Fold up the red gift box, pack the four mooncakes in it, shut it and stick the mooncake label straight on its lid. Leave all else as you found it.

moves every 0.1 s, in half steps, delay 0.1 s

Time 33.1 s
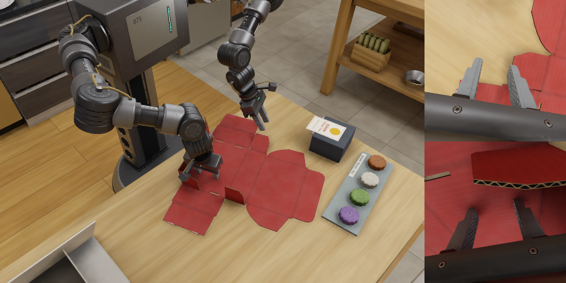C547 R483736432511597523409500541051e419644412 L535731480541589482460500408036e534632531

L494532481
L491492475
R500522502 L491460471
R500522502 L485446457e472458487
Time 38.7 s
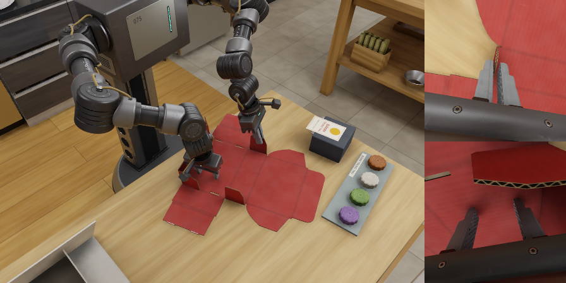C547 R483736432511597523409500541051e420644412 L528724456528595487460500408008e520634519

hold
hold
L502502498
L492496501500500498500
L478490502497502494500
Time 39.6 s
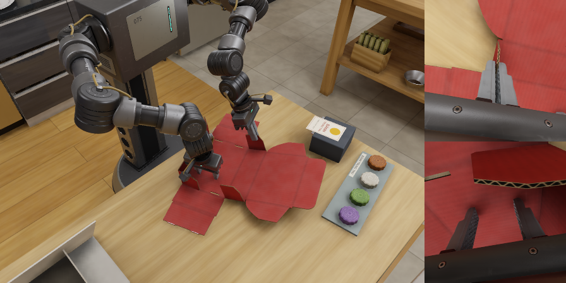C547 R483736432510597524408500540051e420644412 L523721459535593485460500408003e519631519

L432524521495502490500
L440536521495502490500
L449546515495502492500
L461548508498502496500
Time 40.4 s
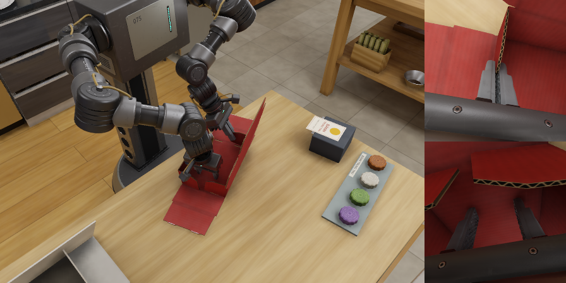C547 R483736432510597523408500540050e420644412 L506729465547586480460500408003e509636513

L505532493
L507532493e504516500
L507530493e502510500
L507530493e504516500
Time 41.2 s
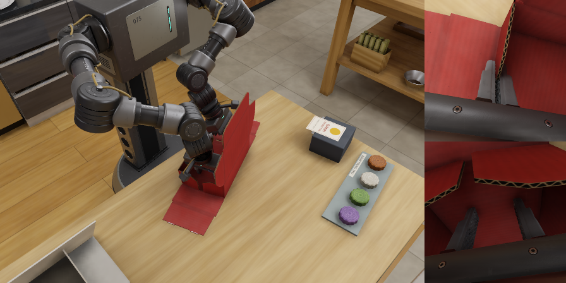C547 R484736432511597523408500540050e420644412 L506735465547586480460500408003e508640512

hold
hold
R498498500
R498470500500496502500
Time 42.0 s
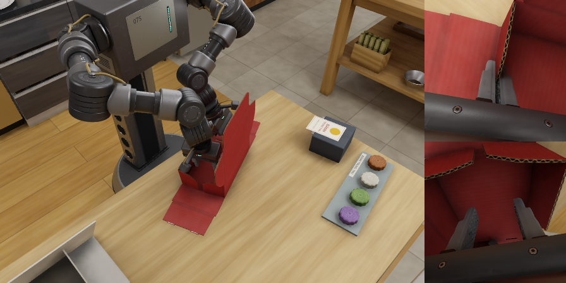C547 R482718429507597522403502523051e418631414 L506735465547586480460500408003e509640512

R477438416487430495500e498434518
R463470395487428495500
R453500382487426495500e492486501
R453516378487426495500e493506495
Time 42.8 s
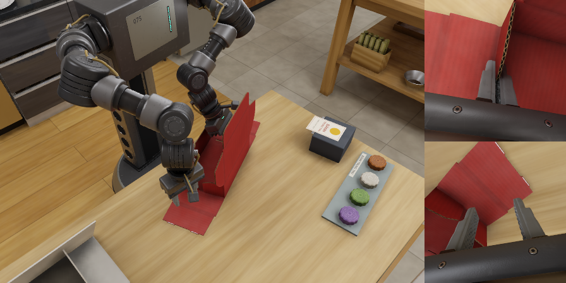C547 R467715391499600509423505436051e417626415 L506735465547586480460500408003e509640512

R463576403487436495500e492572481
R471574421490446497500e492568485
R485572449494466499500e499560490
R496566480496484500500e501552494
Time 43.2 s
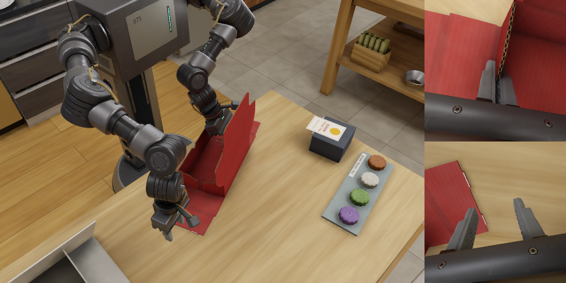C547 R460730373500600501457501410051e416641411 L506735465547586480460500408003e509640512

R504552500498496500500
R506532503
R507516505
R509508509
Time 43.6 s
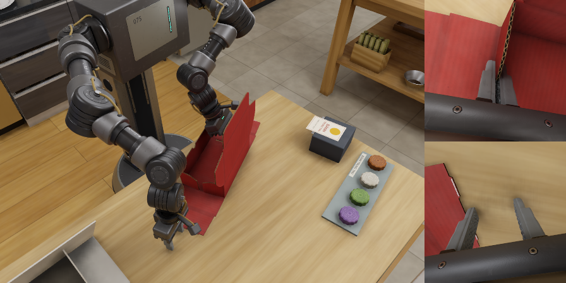C547 R460737374500600500459500409051e416645411 L506735465547586480460500408003e509640512

R509506511
R509504511
R507504509
R509502513
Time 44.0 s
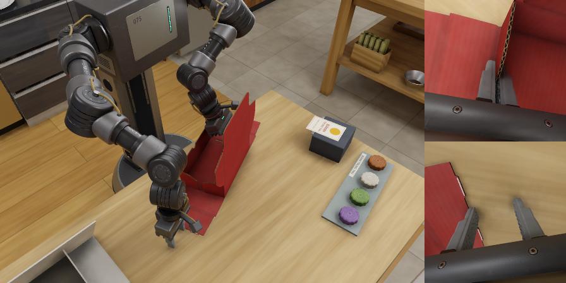C547 R461737376499600499458499409049e415645411 L506735465547586480460500408003e509640512

R509498513
R511490513
R513478513
R514466517
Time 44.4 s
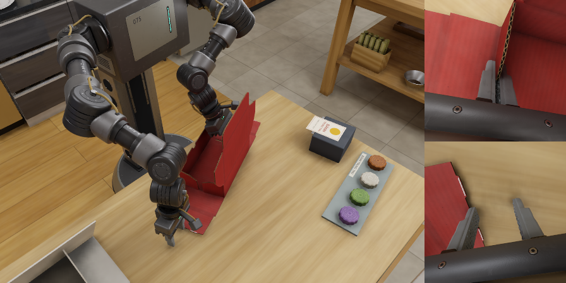C547 R460735376499600498458498409049e415644410 L506735465547586480460500408003e509640512

R516454522
R516454520
R506474495
R492504467
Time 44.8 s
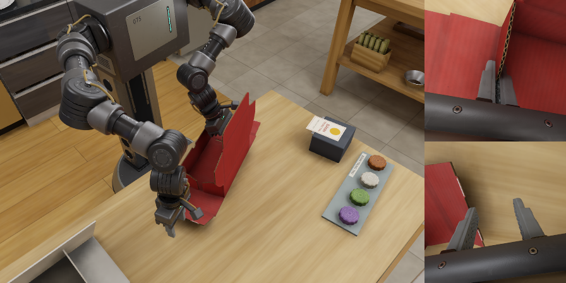C547 R462727379499600499459499409050e414639411 L506735465547586480460500408003e509640512

R488540463
R491564477
R501558494
R506536503
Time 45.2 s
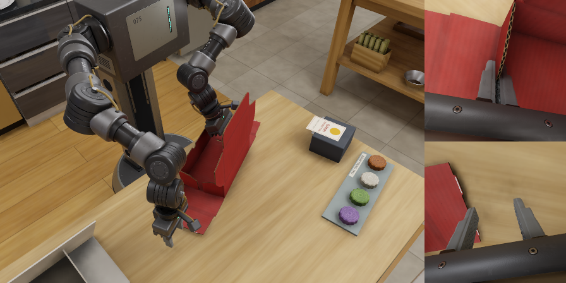C547 R460734374499600500459500409051e415643411 L506735465547586480460500408003e509640512

R509516511
R510508515502500500500
R509500511512500495500
R507496509523500489500
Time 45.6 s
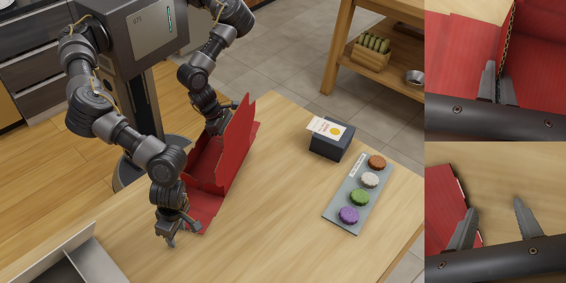C547 R461736376501600502458502409050e415646410 L506735465547586480460500408003e509640512

R509494513533500486500
R510492515537500484500
R514490523538500482500
R519486528536500480500
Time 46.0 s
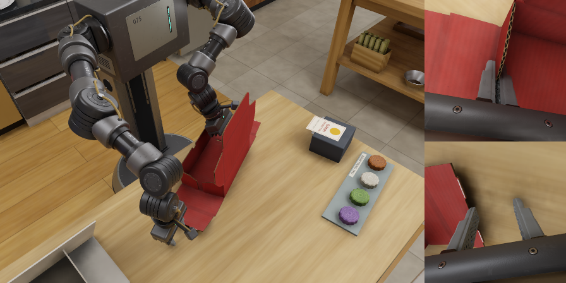C547 R461734378511597523459526412049e418648411 L506735465547586480460500408003e509640512

R522482536532500478500
R525478542526502479500
R525474542514504482500
R520462536502506486500
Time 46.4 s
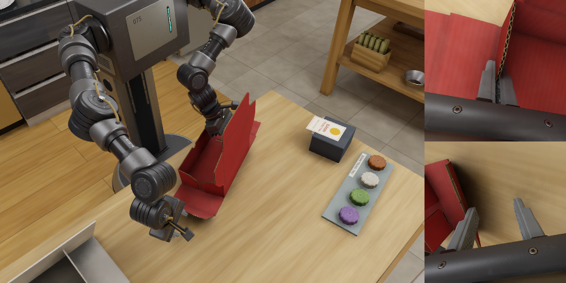C547 R464730384523590537463544418050e417649411 L506735465547586480460500408003e509640512

R520450536491508487500
R523442544482510486500e381476479
R528440553474510485500e390484486
R533442563468510483500
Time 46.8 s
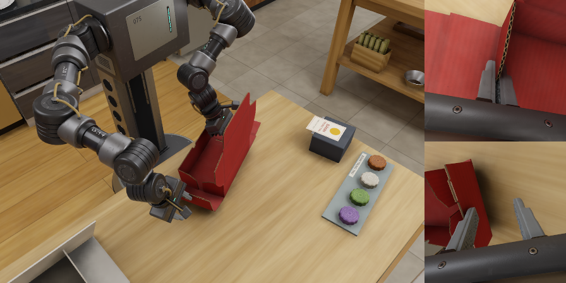C547 R469718393535590526461539416050e392645405 L506735465546586480460500408003e509640512

R544454570468508483500
R552468573472508483500
R554492569482506480500
R551512561489506477500
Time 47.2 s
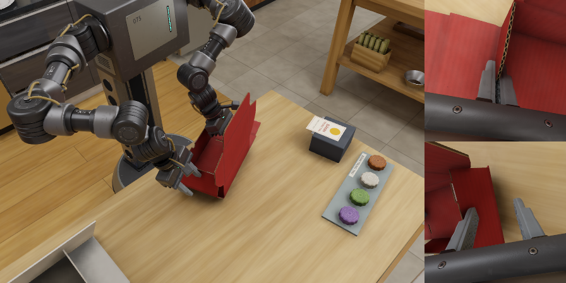C547 R476710405545589507460527412050e385644405 L506735465547586480460500408003e509640512

R543530548494506481500
R536538538494504485500
R528544521491502493500
R521548506486502500500
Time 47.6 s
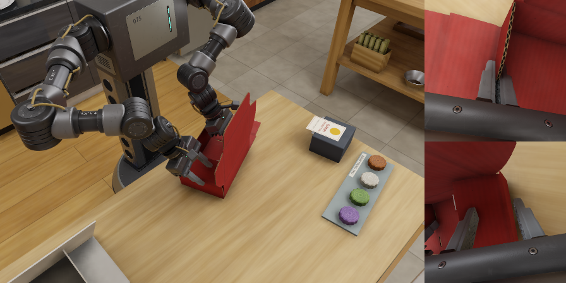C547 R483714415556583500460527412051e384649405 L506735465547586480460500408003e509640512

R513552489477502509500
R508556481469500513500
R504556483473500515500
R505558489479500512500
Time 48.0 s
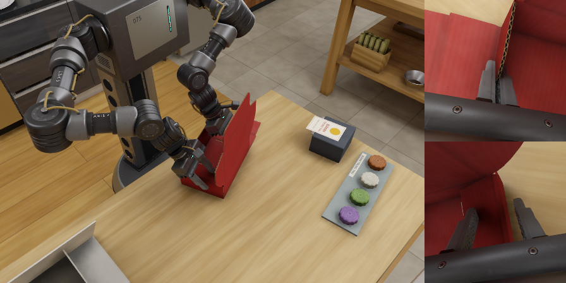C547 R486723414552584485459510409051e392653405 L506735465547586479460500408003e509640512

R504552496485500508500e533512507
R502546500487500507500
R500536496
hold
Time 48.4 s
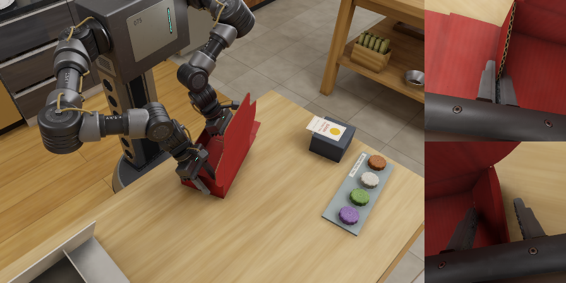C547 R487729415550584479459502409051e397655406 L506735465547586479460500408003e509640512

hold
hold
hold
hold
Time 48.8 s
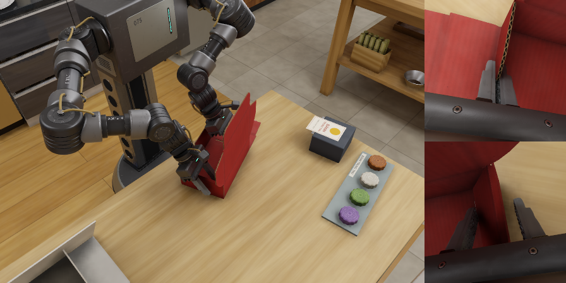C547 R487730415550584479459501409051e397655406 L506735465547586479460500408003e509640512

hold
hold
hold
hold
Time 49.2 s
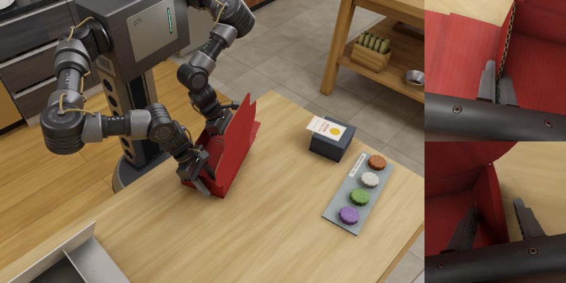C547 R487730415550584479459501409051e398655406 L506735465547586480460500408003e509640512

hold
hold
R497510490498500504460
R497508490498500504460
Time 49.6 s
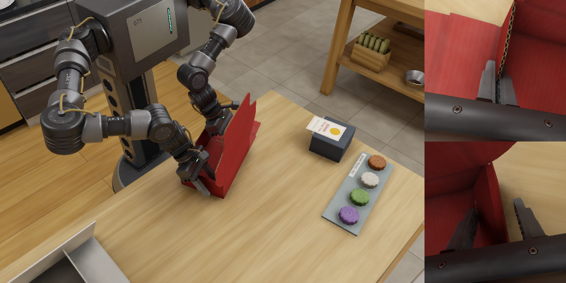C547 R486731414549584478459501409051e398655406 L506735465547586480460500408003e509640512

R497508488500500504460
R497506488500500502500
hold
R497502490
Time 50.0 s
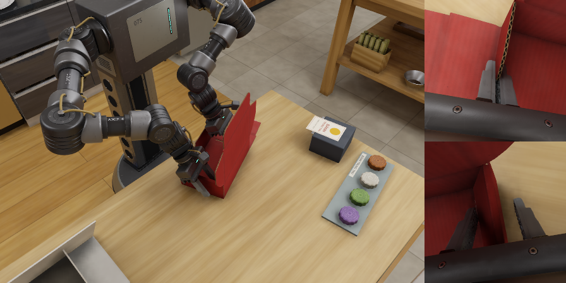C547 R486731414549585479459501409051e397655406 L506735465547586480460500408003e509640512

R497502490498500502460
R497500486498502502467
R499500488498500502500
R499500494
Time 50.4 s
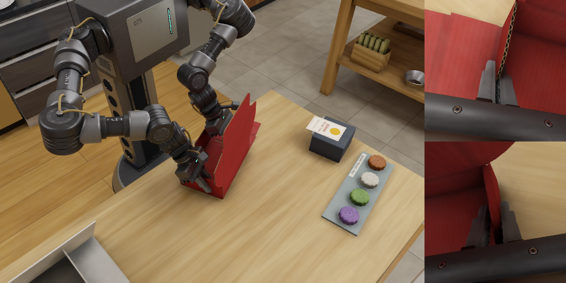C547 R485730413549585478458501409009e397655406 L506735465546586479460499408003e509640512

hold
R502500500
hold
hold
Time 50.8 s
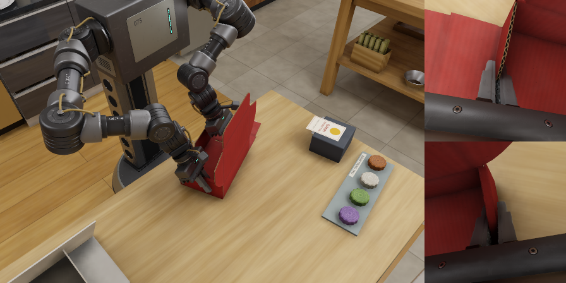C547 R485730413548584477458499409009e397655406 L506735465546586479460499409003e509640512

hold
hold
L502502498500500500500
hold
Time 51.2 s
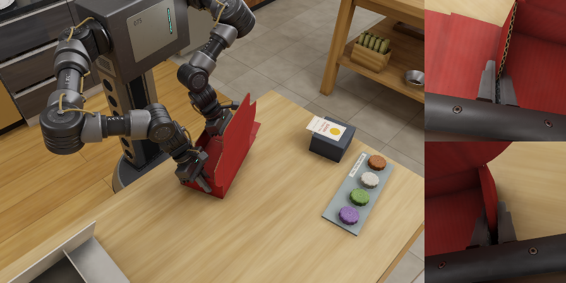C547 R486730413548584477458499409008e397655406 L506735465546586479460499408003e509640512

R502500500
hold
hold
L500500500
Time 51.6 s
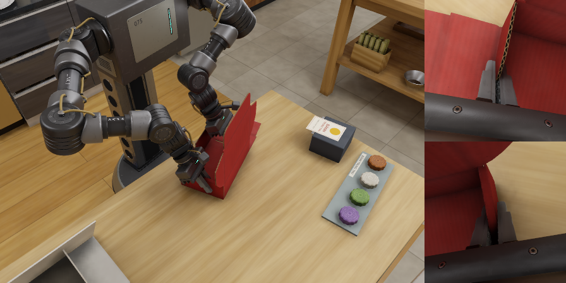C547 R486730412548585477458499409008e398654406 L506735465546586479460499408003e509640512

hold
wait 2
R500508502502498500507 L500500500500500500511
R500516502 L500498500
R498524502 L498488502502502502500
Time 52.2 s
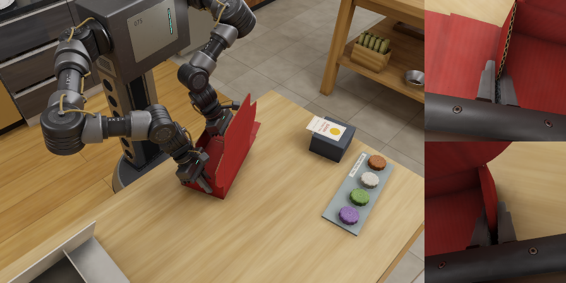C547 R486731413549585478459500409008e398655406 L506735465546586479460499408011e509640512

R496532500 L496470504
R496540500 L494434503e493436511
R496544500502500504500 L492404503500500500500e484408516
R496542500 L492404501e484408520
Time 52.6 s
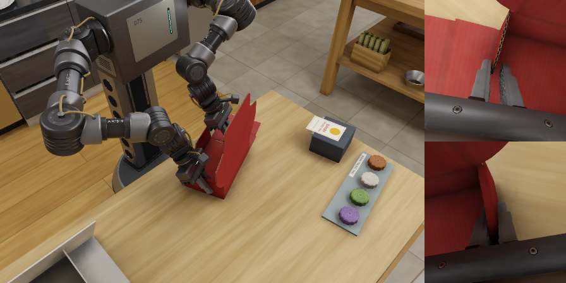C547 R486732413549584477458500409009e397656406 L505726466545587479459500409014e509635513

R496540500 L496428500e486430518
L500462498e489458511
hold
hold
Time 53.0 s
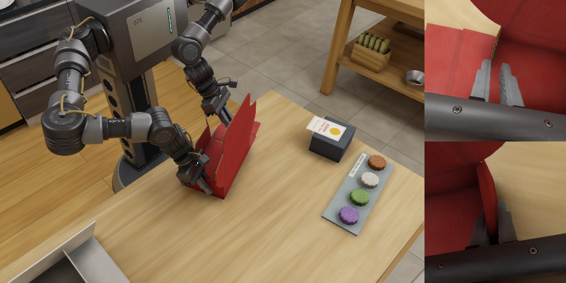C547 R486732413548585478458500409009e398656406 L504713467545587479459500409014e506620517

hold
hold
hold
R498538500
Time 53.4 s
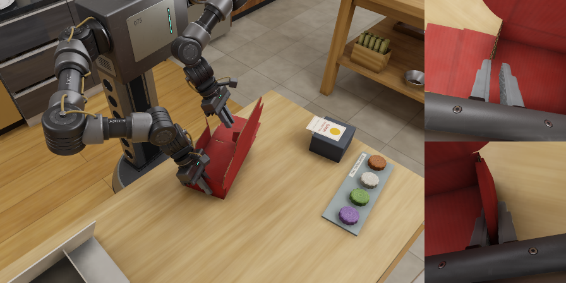C547 R486733413547585478458500409009e398656406 L504713467545587479459500409014e506620517

R498542500
hold
hold
hold
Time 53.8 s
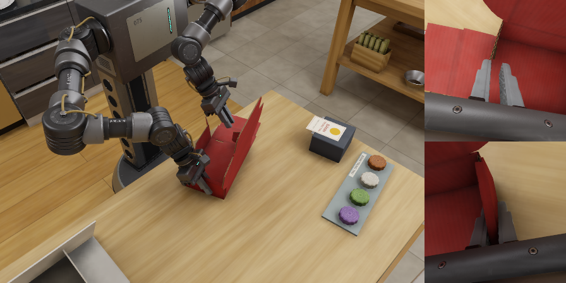C547 R486733413547586478458500409009e398656406 L504713467546587479459500409014e506620517

hold
hold
hold
R500544500
